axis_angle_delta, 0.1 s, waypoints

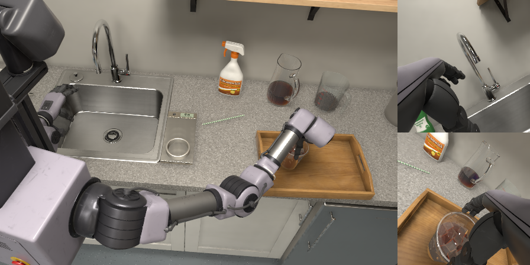R 617 -594 132, 0 1 -100, 99 15 0, 96, tips 14 -8 123, 26 102 125, 5 104 125, -12 41 60, -27 38 55. L 515 244 156, 71 -5 -71, -70 -13 -70, 96, tips 15 12 123, 26 -105 124, 5 -106 125, -16 -106 122, -40 -102 103. Base. Camera -219 -440 1083, 62 16 -77, 29 -96 4

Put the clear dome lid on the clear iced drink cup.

right position: 0.0 0.0 -0.1; rotation: 0.05 0.32 0.95 0.4; gripper: 9.4; thumb: -0.1 0.0 0.0; index: 0.0 0.1 0.0; middle: 0.0 0.0 0.1; ring: 0.0 0.0 0.0; little: 0.0 0.0 0.0
left position: 0.0 0.0 0.0
base: 0.0 0.0 0.0
